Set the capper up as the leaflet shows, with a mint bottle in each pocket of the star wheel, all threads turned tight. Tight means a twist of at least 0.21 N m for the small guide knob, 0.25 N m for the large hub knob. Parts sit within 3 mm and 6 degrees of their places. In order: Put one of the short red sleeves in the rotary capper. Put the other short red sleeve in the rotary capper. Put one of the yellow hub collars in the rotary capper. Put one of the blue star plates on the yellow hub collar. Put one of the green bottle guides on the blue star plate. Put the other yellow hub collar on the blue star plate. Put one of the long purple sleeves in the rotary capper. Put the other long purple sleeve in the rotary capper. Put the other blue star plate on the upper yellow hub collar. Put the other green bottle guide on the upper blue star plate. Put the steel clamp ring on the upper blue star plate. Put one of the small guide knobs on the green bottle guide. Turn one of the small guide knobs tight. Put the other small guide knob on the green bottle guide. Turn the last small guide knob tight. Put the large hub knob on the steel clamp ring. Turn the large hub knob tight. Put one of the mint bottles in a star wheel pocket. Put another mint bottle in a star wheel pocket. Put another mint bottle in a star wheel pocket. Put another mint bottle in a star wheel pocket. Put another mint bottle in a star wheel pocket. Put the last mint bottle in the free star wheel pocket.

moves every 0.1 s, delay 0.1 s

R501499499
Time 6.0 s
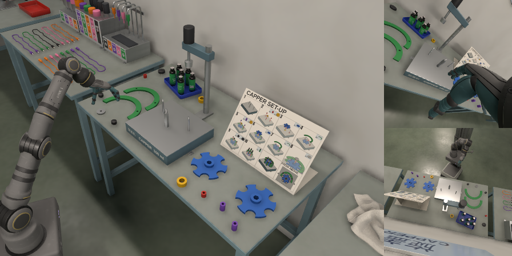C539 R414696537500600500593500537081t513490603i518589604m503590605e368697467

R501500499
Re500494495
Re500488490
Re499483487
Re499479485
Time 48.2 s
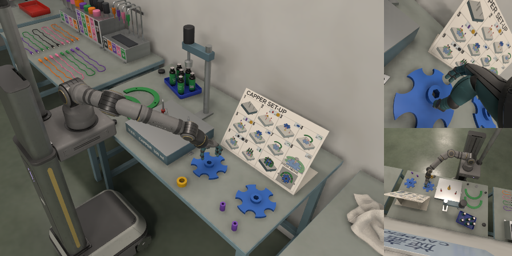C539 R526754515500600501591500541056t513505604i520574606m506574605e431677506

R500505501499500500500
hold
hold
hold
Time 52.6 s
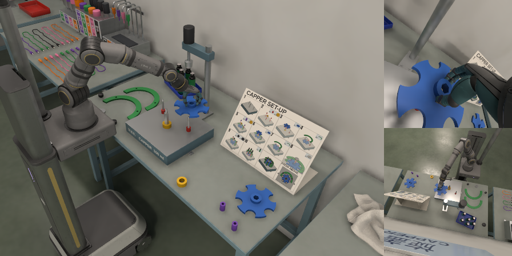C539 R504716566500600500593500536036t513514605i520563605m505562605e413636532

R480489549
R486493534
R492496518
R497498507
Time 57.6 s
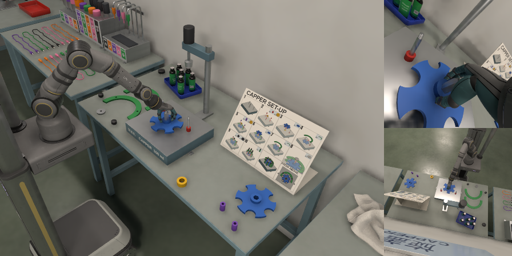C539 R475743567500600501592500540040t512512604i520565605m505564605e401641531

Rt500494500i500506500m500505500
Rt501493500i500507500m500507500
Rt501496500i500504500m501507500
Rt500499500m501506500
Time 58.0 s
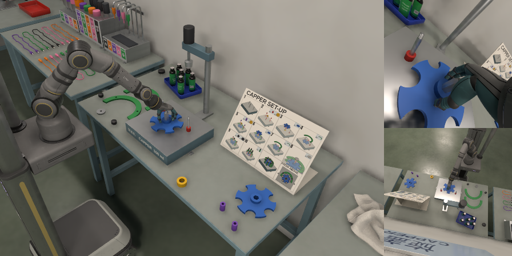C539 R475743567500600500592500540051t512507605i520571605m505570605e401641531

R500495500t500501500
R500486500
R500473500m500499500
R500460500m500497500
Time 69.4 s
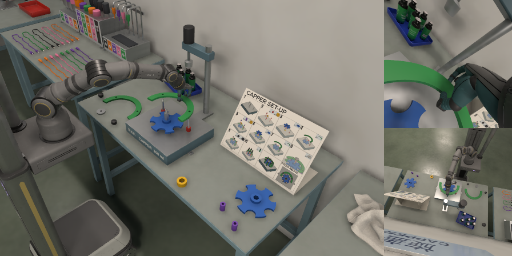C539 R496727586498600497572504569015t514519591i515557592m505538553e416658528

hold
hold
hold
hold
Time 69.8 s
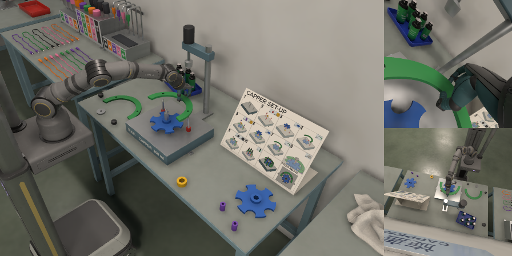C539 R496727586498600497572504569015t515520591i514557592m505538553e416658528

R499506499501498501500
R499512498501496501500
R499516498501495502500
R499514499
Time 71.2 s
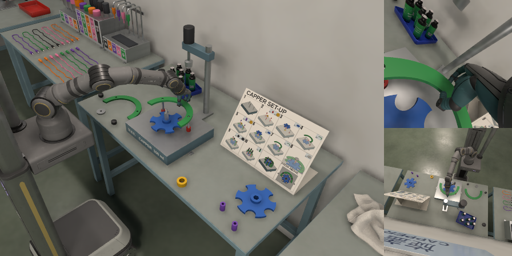C539 R495734586496600498569504573015t515520591i514557592m505538553e418662527

R500503500
R500504500
R500505500
R500506500
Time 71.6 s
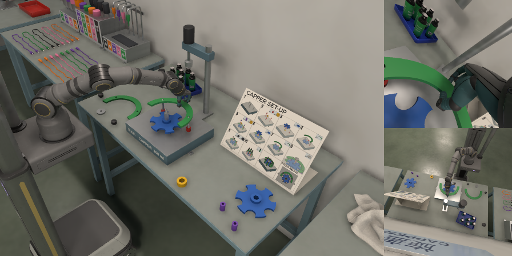C539 R496735586497600497569504573015t515520591i514557592m505538553e418662527

R500506500
hold
hold
hold
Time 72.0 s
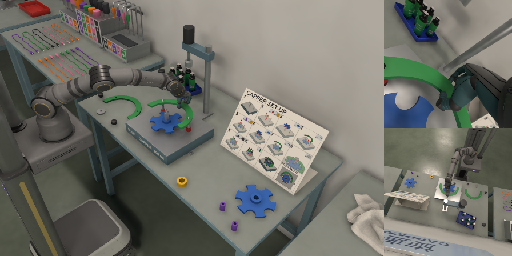C539 R496737586497600497569504572015t515520591i514557592m505538553e418663527

hold
R500506500
R500512500
R499518500t499508496
R499520500
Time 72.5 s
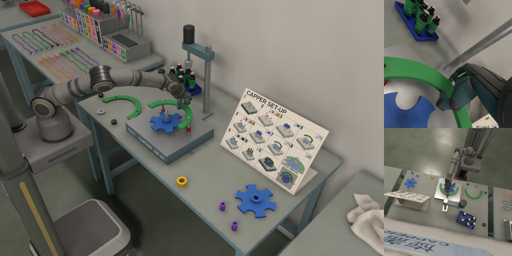C539 R496739586497600497569504572015t515520591i514557592m505538553e419664527

R499520500
R500520500t499506498i501494498
R500514500t500502499i501498499
R500509500t500499500i500501500
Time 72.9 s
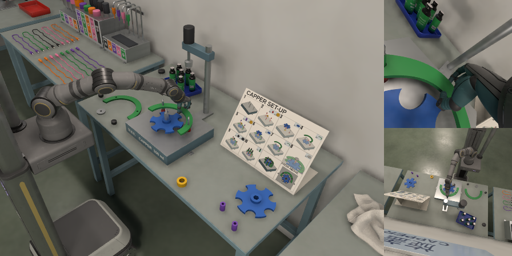C539 R495746586497600497569504572015t515520591i514557592m505538553e420667528

Rt500498500
Rt500497500i500502500
Rt500497500i500502500
Rt499495501i499504500
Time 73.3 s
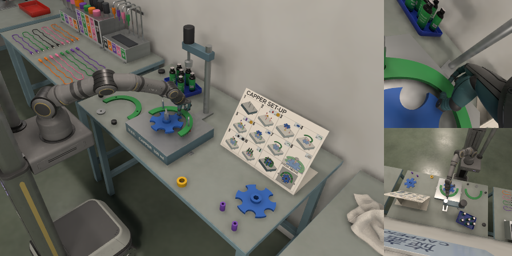C539 R495748586497600497569504573018t515518591i514559592m505538553e420668528

Rt499495500
hold
Rt500496500
R500498500
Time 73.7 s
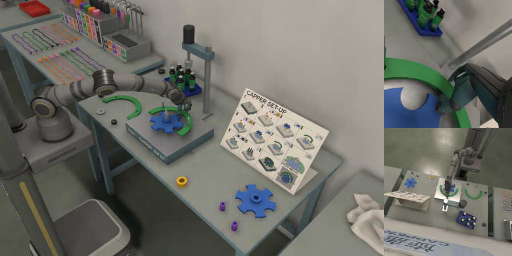C539 R495748586497600497569504573023t514514591i513563592m505538553e420668528

R500492500
R500486500
R500481500
R500482500t500502500m500499504
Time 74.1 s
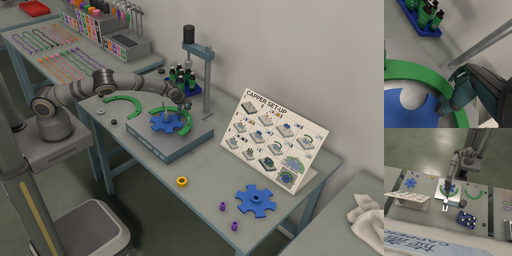C539 R495746586497600497569504573026t514512591i513563592m505538553e420667528

R500488500t500504500m500498506
Ri500500499m500499506
Rm500500505
Rm500500504
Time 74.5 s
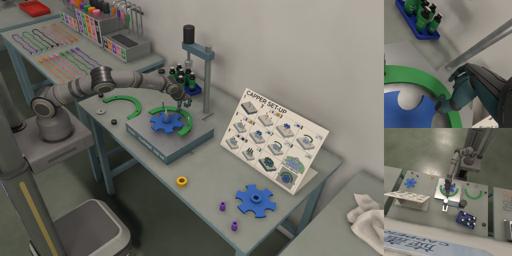C539 R495742586497600497569504572023t514514591i513563592m505536557e419665527

hold
hold
Rt500499502i500502504m500500503
Rt500494508i501509510m499502514
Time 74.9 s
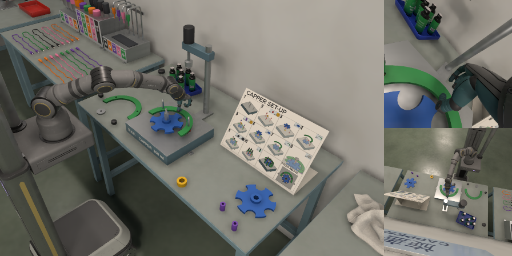C539 R495742586497600497569504572021t514516591i513563591m505536562e419665527

Rt500484513i501519513m499518534
Rt499478510i505519509m500538539
Rt501481504i506513503m501546527
Rt499490500i505507500m501537510
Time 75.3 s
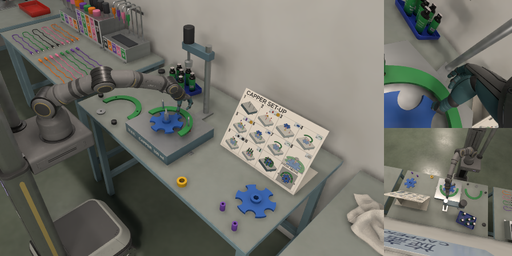C539 R495742586497600497569504572063t514497604i516584605m504560602e419665527

Rt499495499m501521500
hold
hold
R501493492t500501500i500501500m500499500
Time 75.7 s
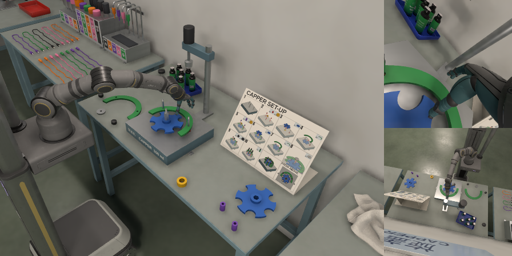C539 R495742586497600497569504572081t513490603i520587605m505589605e419665527

R504486482500501499500t500502500i500499500m500497500
R507482465501503499500t500505502i500497501m500495501
R510482450501505499500t500502501i500498500m500497500
R511486440501507500500i500499500
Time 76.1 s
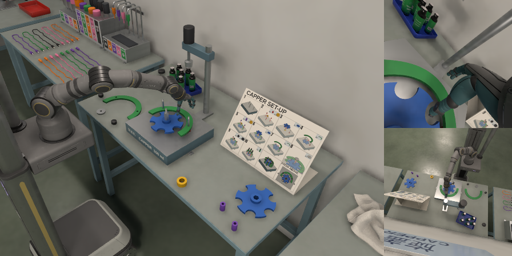C539 R497738579498600498570503571080t513493604i520586605m505586605e418663524

R512489435500508500500t500502500i500499500m500498500
R511492433500508500500t500505501
R510493433500508500500t500502500i500498500m500498500
R508495432500509500500t500502500
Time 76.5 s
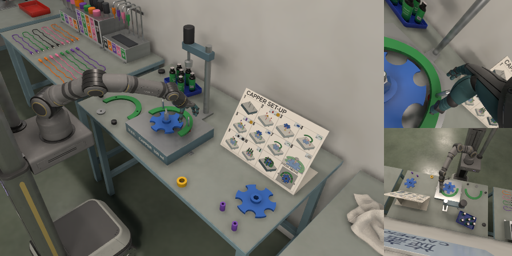C539 R500734561498600498575503566076t513495605i520585605m505584605e416660514

R505497432500509499500t500506501i500496501m500496500e489500468
R502500432500509499500t499500500i500499500m500499500
R500503432500508499500t500503500i500498500m500498500
R497507432500508500500t500499499i500500499m500498500
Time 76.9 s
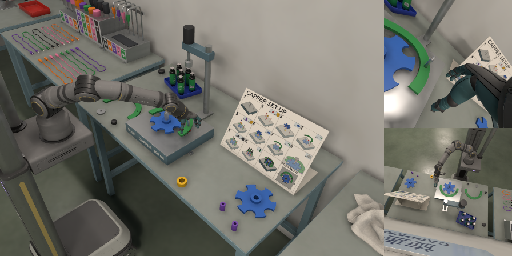C539 R503733536499600499582502557070t513499605i520581606m505581605e412660504

R494510433500508500500t500502499i500497499m500496500
R492514434500509500500t500501500i500499500m500498500
R490518435500509499500t500508501i500496501m500495500
R489523437500508499500t500501500i500498500m500499500
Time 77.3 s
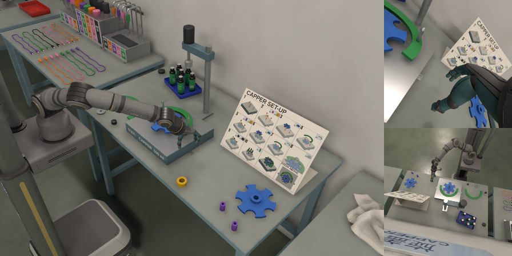C539 R501737513499600500587501549065t513501605i520579605m505578605e408661494

R488528440500508499500t500505500i500496500m500498500
R489535447500506500500t500498499i500500499m500499500
R491540456500505500500t500499500i501500500
R494539470t500504500i500497500m500496500
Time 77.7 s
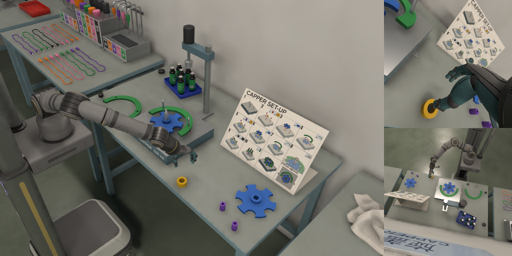C539 R498746494499600500591500542059t513504605i520576605m505576605e404666485

R496533483t500501500i500498500m500499500
R498521493t500504500i500497500m500498500
R499511498t500499500i501500500m500501500
Ri500501500
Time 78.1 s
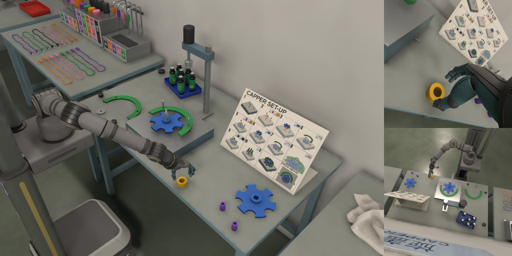C539 R497757488500600500592500540055t513506605i520574605m505574605e404674482

Ri500501500
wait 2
R500505501
R499511502t500501500i500498500m500498500
R499516502t500504500i500497500
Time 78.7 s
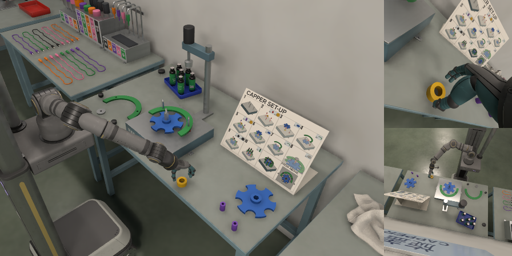C539 R496758488500600500592500540057t513505605i520574605m505574605e405675481

R500517501t500501500
R500514500t500503500i500495500m500495500
R500510500t500503500i500495500m500495500
R500505501i500495500m500495500
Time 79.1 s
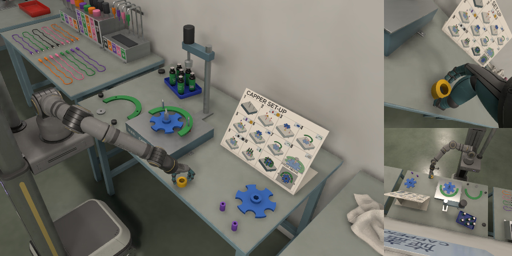C539 R496763488500600500592500540050t513508605i520570605m505570605e405678481

Rt500503500i500495500m500495500
Rt500504500i500495500m500495500
Ri500495500m500495500
Rt500504500i500495500m500495500
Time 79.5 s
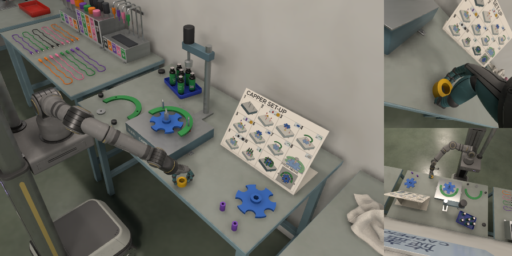C539 R496764488500600500592500540040t513511605i520564605m505564605e406679481

Rt500501500i500499500m500499500
Rt500510498i499496499m500496498
Rt501520496i499492498m500492497
R499495504t502526494i499489498m500489497
R498485510500501500500t502524495i499489498m500489497
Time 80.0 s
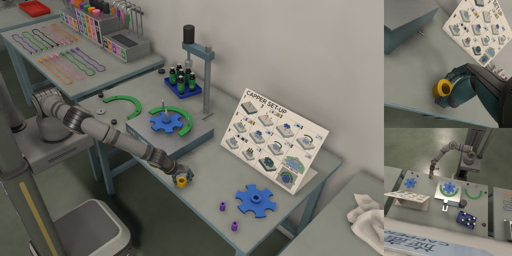C539 R496764488500600500592500540037t513513604i520562605m505563605e406679481

R496475522500503500500t502525494i499487497m500487496
R492467538500505500500
R488464552500506500500
R486463560500506500500
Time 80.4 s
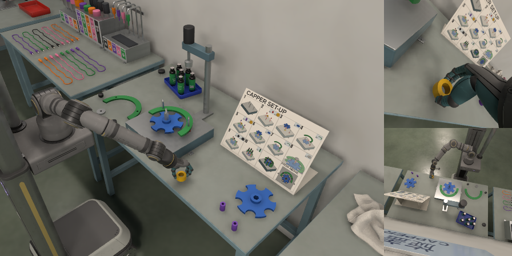C539 R495758494500600500593500538036t513514605i521562605m506562605e405671483

R486463563500505500500
R486462563500504500500
R486461563500504500500
R487459561
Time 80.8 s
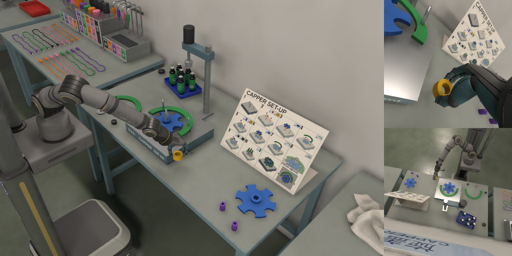C539 R490746513500600500595500532036t513514605i521562605m506562605e403653496

R487458561500502501500
R487457560
R486458560
R484460561500498500500
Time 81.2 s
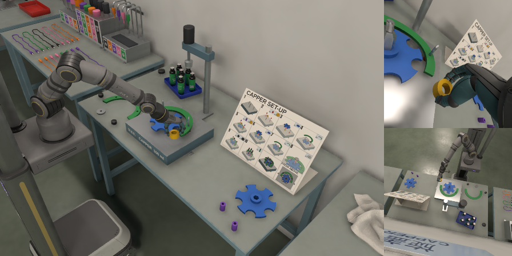C539 R486732533500600500596500529036t513514605i521562605m506562605e398641512

R482465562500495500500
R479472564500491500500
R479484558500491500500
R481497548500492500500
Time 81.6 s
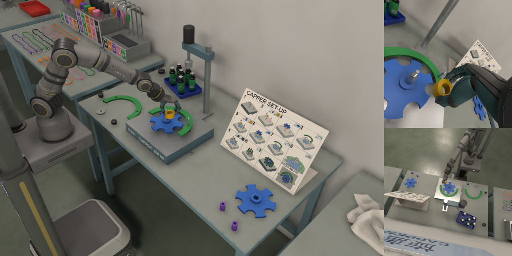C539 R480720553500600500594500533036t513514605i521562605m506562605e391634523

R486505533500495500500
R493506518
hold
R500501501501499501500
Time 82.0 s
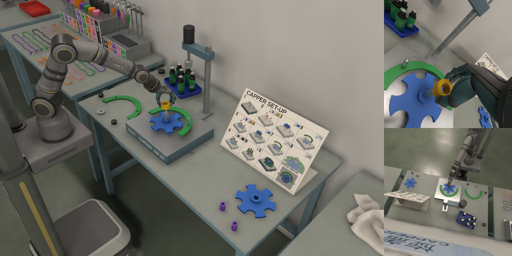C539 R474720566500600499592500540036t513514605i521562605m506562605e389633527

R500500500
hold
R500500500500500500500
hold
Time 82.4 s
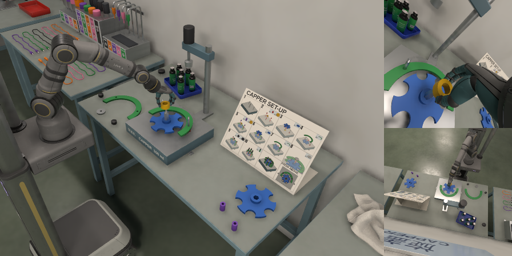C539 R474720567500600500591500541036t513514605i521562605m506562605e390633527

hold
R502504500
R503509500t503525493i498487497m499487496
R503515500
